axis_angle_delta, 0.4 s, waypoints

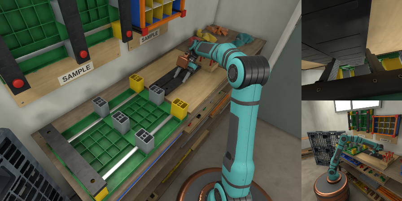R 680 -284 41, -7 71 -70, -100 -10 0, 59. Camera 88 510 788, 53 -48 -70, -67 -74 1

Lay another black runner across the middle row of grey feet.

position: 0.0 6.7 9.7; rotation: 0.00 -0.01 -1.00 27.3; gripper: 4.8
